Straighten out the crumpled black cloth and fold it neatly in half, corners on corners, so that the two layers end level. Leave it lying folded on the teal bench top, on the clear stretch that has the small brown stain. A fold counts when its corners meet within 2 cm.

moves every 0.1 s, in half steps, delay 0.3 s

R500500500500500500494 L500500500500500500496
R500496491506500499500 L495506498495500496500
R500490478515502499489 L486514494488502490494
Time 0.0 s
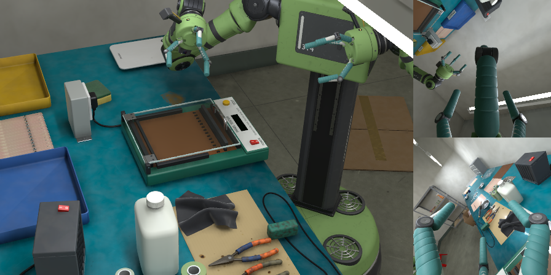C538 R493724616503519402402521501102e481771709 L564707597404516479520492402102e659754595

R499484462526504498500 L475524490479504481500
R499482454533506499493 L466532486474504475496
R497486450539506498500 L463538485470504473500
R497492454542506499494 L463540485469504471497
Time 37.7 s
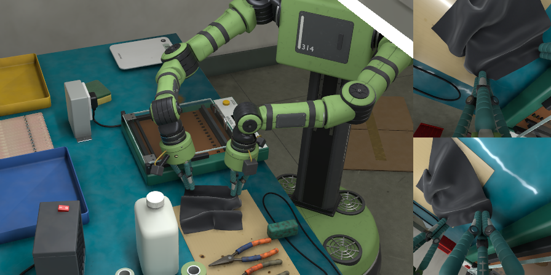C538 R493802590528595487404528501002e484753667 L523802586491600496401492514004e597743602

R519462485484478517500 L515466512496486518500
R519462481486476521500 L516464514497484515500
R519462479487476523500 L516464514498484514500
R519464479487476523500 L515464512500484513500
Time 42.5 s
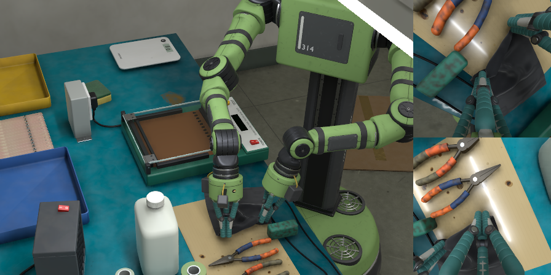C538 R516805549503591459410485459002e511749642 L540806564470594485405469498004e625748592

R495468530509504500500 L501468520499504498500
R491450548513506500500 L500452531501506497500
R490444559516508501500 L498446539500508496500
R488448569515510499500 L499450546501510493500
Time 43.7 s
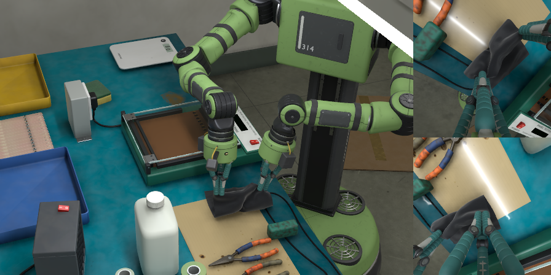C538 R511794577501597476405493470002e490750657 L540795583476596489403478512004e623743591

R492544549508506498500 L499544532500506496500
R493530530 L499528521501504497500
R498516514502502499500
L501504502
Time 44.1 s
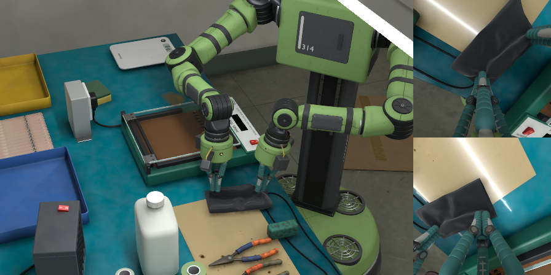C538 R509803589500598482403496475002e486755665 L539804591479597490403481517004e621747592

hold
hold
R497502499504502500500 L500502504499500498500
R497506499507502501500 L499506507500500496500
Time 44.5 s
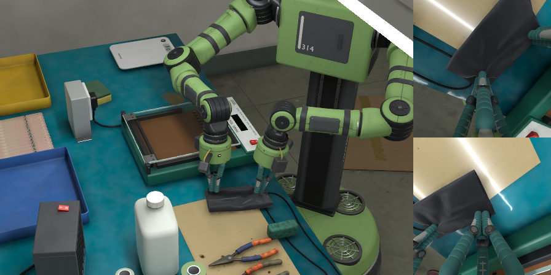C538 R509805591501599483403496476002e485756666 L539806592479597491403481517004e621748593

R497508499507502501500 L500508509502498495500
R498508501507502501520 L500508509502498495518
R498504501 L501504506
R500500500502502499518 L502502504501500497518
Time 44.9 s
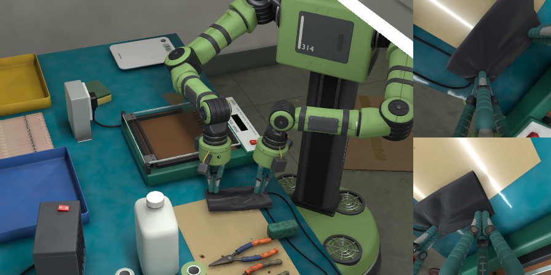C538 R509806591500599486403497477002e486756665 L539807593481598491403483517004e619748593

R500496500 L504502503
R500492500 L503498501
R500476500 L500480500
R499460498500500500507 L501462497500500500504
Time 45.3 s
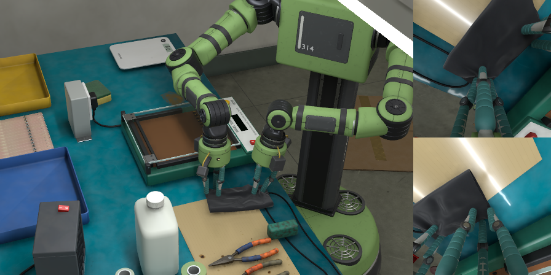C538 R509806591500599488403498478024e487756664 L539807594483598491403484517022e619748593

R499450480498508501500 L499450485496500505500
R499452458496520500505 L500452473491500509500
R499460437496528500500 L497458459489502514500
R497468429493532499503 L496468453488502515500
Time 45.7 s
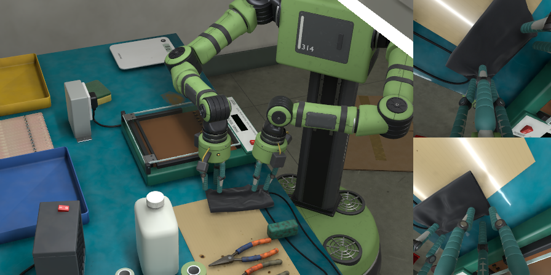C538 R508800590500599488402497479031e487753663 L539801593482598491403484517028e619745592

R497476437494528501500 L498476456489502513500
R498482452494524501500 L497482468489502510503
R499488471 L497488481494500505503
L498494492497500504503
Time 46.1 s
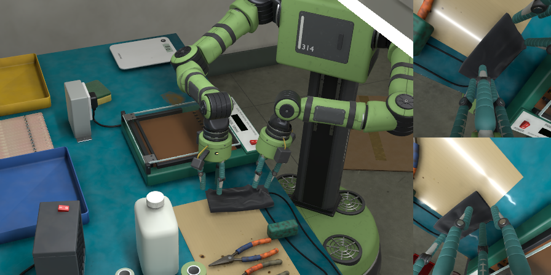C538 R508794578498599485400498498040e492748654 L539795585474595484405477519028e623742591

hold
hold
hold
hold
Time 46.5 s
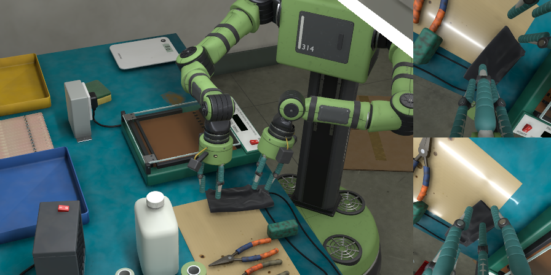C538 R508792575496598483400497503040e495747652 L538793583471594481405475520031e625742590

hold
R516510501501502497489 L501510511501500497490
R535518502500504496472 L500520522503502494478
R553528502502504495500 L500530534506504490500
R560530503502504495474 L500532538506504490481
R560532503502502495500 L499532537505504488500
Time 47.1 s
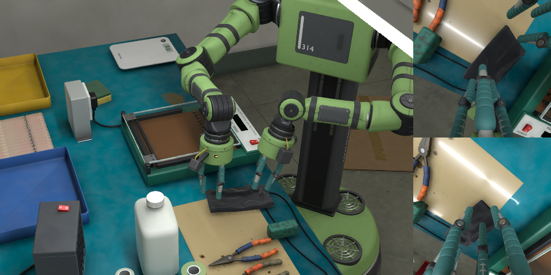C538 R510793575498599483400498504025e495748652 L538795585472594482405476520018e624742590

R553530502502502495500 L500530531504502491500
R532536501501502497500 L499536521503502494500e487524509
R514542502 L501542511
R503538501 L499538503
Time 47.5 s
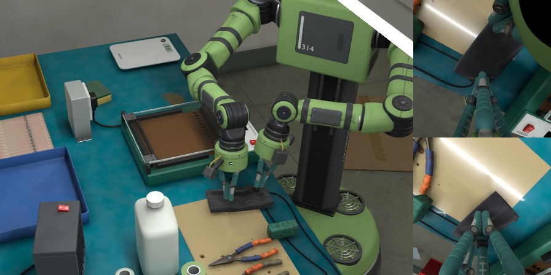C538 R521799575500599484400501506002e499752650 L538801591478597486404482522002e620744592

R500526500 L500524500
R500498500 L500498500
R497474499 L499476494
R482466496 L491470469
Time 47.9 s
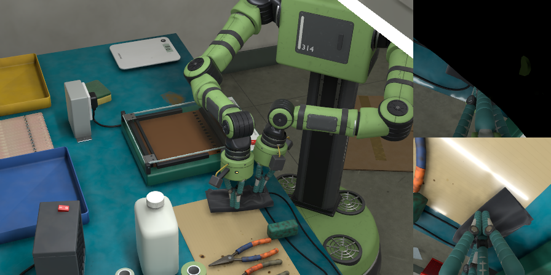C538 R523806575501599485400502507002e500755651 L538807593479597487404483522002e620748593

R463474494 L483472441
R449490493 L478486423
R452500491 L480494431
L489500461
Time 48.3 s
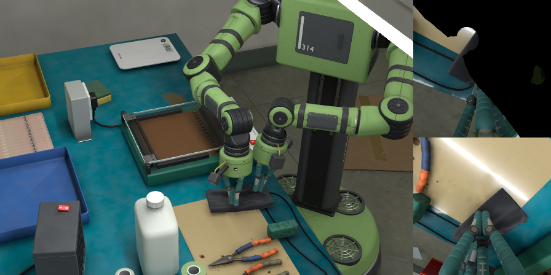C538 R520801575501599484400502507002e499753650 L537803588480597487404483522002e618746593

hold
hold
R498508501500500500510 L500504496500500500510
R494518501500500500507 L499512489500500500507
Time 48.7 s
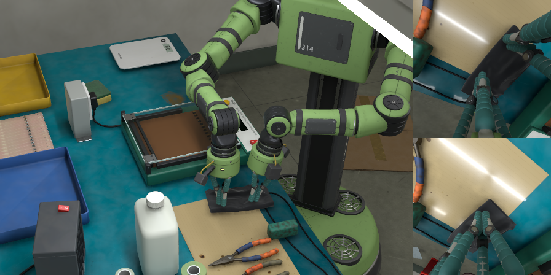C538 R514801574501599485400502507002e498751651 L534802579480597487404483522002e616744593

R493528499 L499520489
R495524498 L499520494
R499500498 L500498500
R500476500500500500504 L501474502
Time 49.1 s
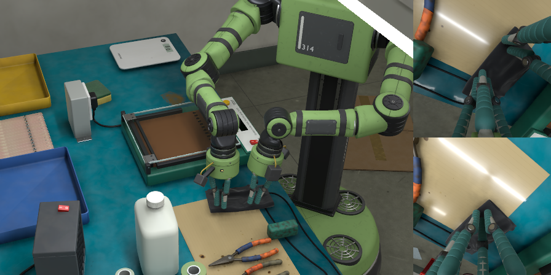C538 R513804574501599484400502507008e498752651 L534804578480597487404483522008e615745593

R496468502501500502500 L511456503497500504500
R493476504503500501513 L522452509497500506509
R490482503507500501500 L535446511494500510500
R490482503509500500511 L541440515492502511517
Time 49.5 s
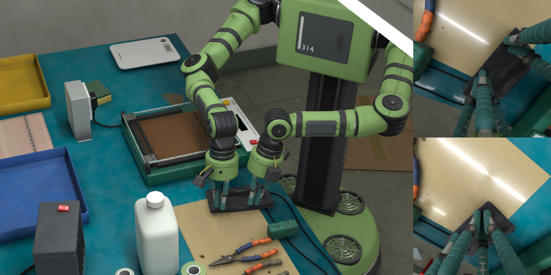C538 R513802574501599485400502507012e498751651 L535801578479597487404482522008e616744593

R489480501508502503500 L549442517492504511500
R488484504508502503507 L550448519493506508522
R492488502507502501500 L545458517494506505500
R494492501505502502500 L536468513496506505500
